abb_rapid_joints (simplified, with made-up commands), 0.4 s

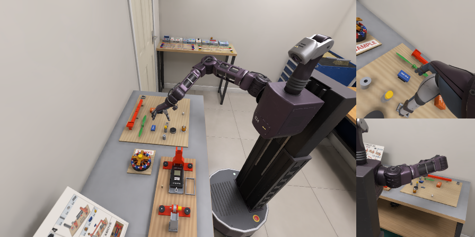R joints 101 55 -122 96 56 -47 78, 572 -276 936, 2 8 -100, 96 -28 -1, 81, tips 13 -10 103, 20 87 105, 5 89 105, -8 34 56, -18 33 50. Torso joints 683. Base. Camera 641 480 1614, -17 -73 -66, -98 19 4
MoveAbsJ [100.5,55.3,-121.7,96.3,55.7,-46.9,78.3], v10, fine, tool0;
g_MoveTo 80.6;
Set_thumb [12.6,-9.7,103.5];
Set_index [20.2,86.5,105.2];
Set_middle [4.9,88.7,105.1];
Set_ring [-8.5,33.6,55.6];
Set_little [-18.0,32.9,49.9];
Set_torso [683.2];
Set_base [0.0,0.0,0.0];

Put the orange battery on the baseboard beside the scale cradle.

MoveAbsJ [98.0,59.6,-122.4,81.3,66.8,-37.3,55.9], v300, fine, tool0;
g_MoveTo 80.1;
Set_thumb [12.7,-9.7,103.8];
Set_index [20.3,87.8,104.8];
Set_middle [4.9,88.5,105.2];
Set_ring [-8.5,33.7,55.0];
Set_little [-17.5,32.9,49.2];
Set_base [0.0,0.1,0.0];
